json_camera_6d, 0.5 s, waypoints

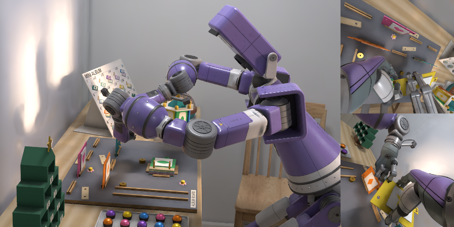R -124 33 1882, -47 83 29, -76 -22 -61, 87, tips 15 -4 125, 23 100 126, 6 97 126, -10 42 56. L -127 53 1838, 48 1 88, 41 -89 -21, 0, tips 18 -36 106, 20 -53 108, 6 -45 63, -10 -42 56. Base. Camera 763, 6 -96 -28
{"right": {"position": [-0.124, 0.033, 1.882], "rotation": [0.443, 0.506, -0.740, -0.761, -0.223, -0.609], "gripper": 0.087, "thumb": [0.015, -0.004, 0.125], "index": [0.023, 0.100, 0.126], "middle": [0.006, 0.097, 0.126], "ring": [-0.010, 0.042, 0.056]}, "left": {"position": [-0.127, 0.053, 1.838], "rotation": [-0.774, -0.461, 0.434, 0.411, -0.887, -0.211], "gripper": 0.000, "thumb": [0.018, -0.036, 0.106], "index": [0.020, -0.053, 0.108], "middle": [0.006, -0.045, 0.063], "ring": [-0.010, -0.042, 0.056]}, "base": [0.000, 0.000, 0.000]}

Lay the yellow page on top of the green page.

{"right": {"position": [-0.124, 0.033, 1.882], "rotation": [0.442, 0.506, -0.740, -0.762, -0.224, -0.608], "gripper": 0.072, "thumb": [0.015, 0.005, 0.126], "index": [0.023, 0.099, 0.126], "middle": [0.006, 0.089, 0.125], "ring": [-0.010, 0.042, 0.056]}, "left": {"position": [-0.128, 0.054, 1.838], "rotation": [-0.774, -0.461, 0.434, 0.411, -0.887, -0.211], "gripper": 0.007, "thumb": [0.018, -0.031, 0.107], "index": [0.018, -0.063, 0.107], "middle": [0.007, -0.044, 0.074], "ring": [-0.010, -0.040, 0.065]}, "base": [0.000, 0.000, 0.000]}
